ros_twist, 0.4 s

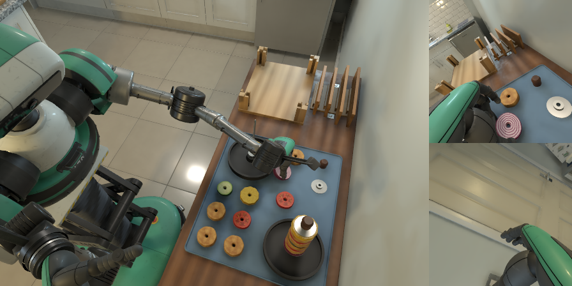R 505 -250 460, 93 32 17, 34 -93 -11, 96, tips 15 -12 123, 21 106 124, 4 106 125, -13 107 122, -28 104 102. L 650 243 77, 17 4 -98, -2 -100 -4, 45, tips 15 -6 125, 15 -88 126, 6 -44 74, -10 -40 66, -22 -39 59. Base. Camera 641 -253 855, -24 53 -82, 94 34 -6

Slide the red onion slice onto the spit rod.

right_twist: {linear: {x: 0.000, y: 0.000, z: 0.000}, angular: {x: 0.00, y: 0.00, z: 0.00}}
right_gripper: {position: 0.096}
right_thumb: {thumb_x: 0.000, thumb_y: 0.000, thumb_z: 0.000}
right_index: {index_x: 0.000, index_y: 0.000, index_z: 0.000}
right_middle: {middle_x: 0.000, middle_y: 0.000, middle_z: 0.000}
right_ring: {ring_x: 0.000, ring_y: 0.000, ring_z: 0.000}
right_little: {little_x: 0.000, little_y: 0.000, little_z: 0.000}
left_twist: {linear: {x: -0.009, y: -0.004, z: -0.081}, angular: {x: 0.00, y: 0.00, z: 0.00}}
left_gripper: {position: 0.044}
left_thumb: {thumb_x: 0.000, thumb_y: 0.000, thumb_z: 0.000}
left_index: {index_x: 0.000, index_y: 0.000, index_z: 0.000}
left_middle: {middle_x: 0.000, middle_y: 0.000, middle_z: 0.000}
left_ring: {ring_x: 0.000, ring_y: 0.000, ring_z: 0.000}
left_little: {little_x: 0.000, little_y: 0.000, little_z: 0.000}
cmd_vel: {linear: {x: 0.000, y: 0.000}, angular: {z: 0.000}}
